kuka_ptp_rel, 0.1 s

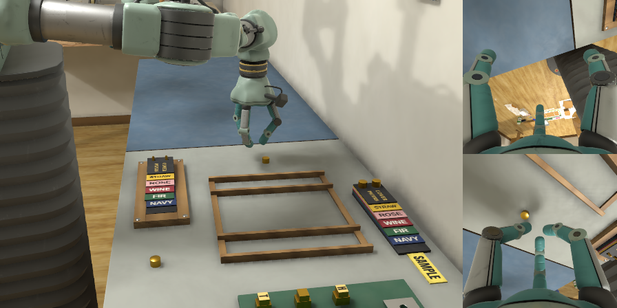R joints 83 20 -95 71 -123 98 32, 587 -116 879, -1 0 -100, -99 17 1, 19, tips 0 -24 145, 13 7 144, -13 7 144. L joints 106 43 -93 123 -112 110 -46, 403 176 1051, 0 0 -100, 0 -100 0, 142, tips 0 82 147, 71 -41 147, -71 -41 147. Torso joints 380. Base. Camera 228 -1071 1295, 28 87 -40, 95 -31 -1

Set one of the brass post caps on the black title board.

R: PTP_REL {A1 -0.57, A2 -1.34, A3 -0.05, A4 -3.69, A5 0.43, A6 -0.71, A7 -2.02}
R: GRIP(0.4)
R: SET_thumb({thumb_x 0.0, thumb_y 6.7, thumb_z -3.2})
R: SET_index({index_x -7.1, index_y -5.2, index_z -4.9})
R: SET_middle({middle_x 8.1, middle_y -4.4, middle_z -4.9})
L: PTP_REL {A1 0.01, A2 0.00, A3 0.02, A4 0.05, A5 0.00, A6 0.01, A7 0.05}
